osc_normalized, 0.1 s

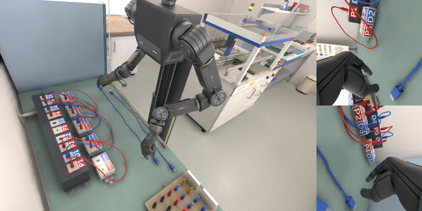R 249 -283 58, 16 -56 -81, 99 6 16, 9, tips 12 24 104, 13 54 105, 6 37 62, -8 34 55, -18 33 50. L 270 320 58, 0 60 -80, -100 2 1, 13, tips 13 -21 104, 13 -57 106, 6 -37 62, -8 -33 56, -18 -32 50. Base. Camera 611 612 743, -56 -53 -64, -77 61 18

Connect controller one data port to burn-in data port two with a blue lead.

[-0.015, -0.035, -0.012, -0.064, 0.044, -0.026, 0.79, 0.000, 0.000, 0.000, 0.000, 0.000, 0.000, 0.000, 0.000, 0.000, 0.000, 0.000, 0.000, 0.000, 0.000, 0.000, -0.036, 0.002, -0.017, 0.051, -0.006, 0.004, 0.68, 0.000, 0.000, 0.000, 0.000, 0.000, 0.000, 0.000, 0.000, 0.000, 0.000, 0.000, 0.000, 0.000, 0.000, 0.000, 0.000, 0.000, 0.000]
